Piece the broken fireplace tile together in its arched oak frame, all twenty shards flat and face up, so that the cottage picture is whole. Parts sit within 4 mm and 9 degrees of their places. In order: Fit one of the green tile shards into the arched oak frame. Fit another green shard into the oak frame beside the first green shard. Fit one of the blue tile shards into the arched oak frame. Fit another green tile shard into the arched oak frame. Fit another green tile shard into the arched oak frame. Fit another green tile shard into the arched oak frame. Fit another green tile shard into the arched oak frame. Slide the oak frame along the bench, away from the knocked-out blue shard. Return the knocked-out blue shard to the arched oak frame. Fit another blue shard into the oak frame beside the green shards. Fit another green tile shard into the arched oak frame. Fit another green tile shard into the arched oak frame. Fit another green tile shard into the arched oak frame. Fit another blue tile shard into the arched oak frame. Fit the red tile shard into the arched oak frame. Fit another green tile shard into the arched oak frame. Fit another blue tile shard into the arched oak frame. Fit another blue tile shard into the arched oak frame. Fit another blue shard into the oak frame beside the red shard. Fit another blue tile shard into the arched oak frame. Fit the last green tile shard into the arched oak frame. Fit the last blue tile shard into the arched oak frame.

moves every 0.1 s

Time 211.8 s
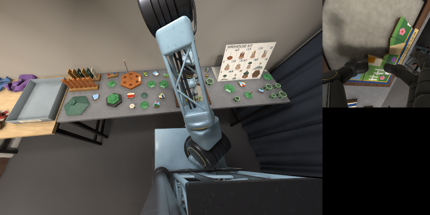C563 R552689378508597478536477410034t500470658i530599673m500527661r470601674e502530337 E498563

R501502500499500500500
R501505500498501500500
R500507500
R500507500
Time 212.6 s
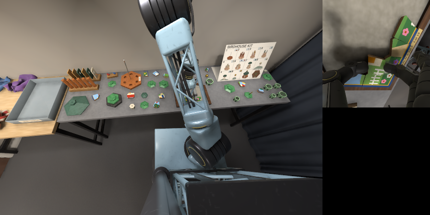C563 R552692378508597476535475410034t500470658i530599673m500527661r470601674e502534341 E498563

R499503499
hold
hold
R499500500
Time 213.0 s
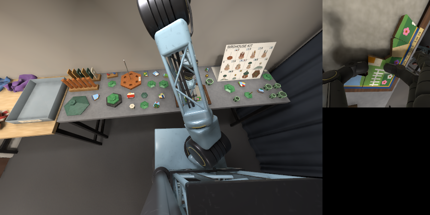C563 R552693378508597477535475409034t500470658i530599673m500527661r470601674e501534341 E498563

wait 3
R499500499t500502499m500495497
Rt500501500m500498499
R499500500t500499500m500501500
R499500500500499500500
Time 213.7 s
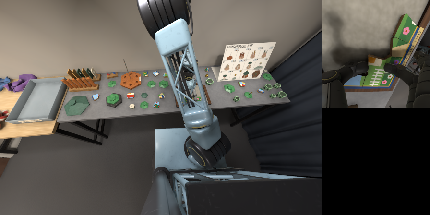C563 R552693378508597477534475409035t500470658i530599673m500528661r470601674e501534341 E498563

Rt500498500m500501500
Rm500502500
Rt500496500m500503500
Rt500496500m500502500
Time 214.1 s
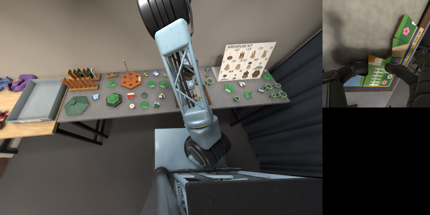C563 R552693377508597477534476409038t500469658i530599673m500530661r470601674e501534341 E498563

Rt500496500
Rt500496500
hold
R498497500t500497501
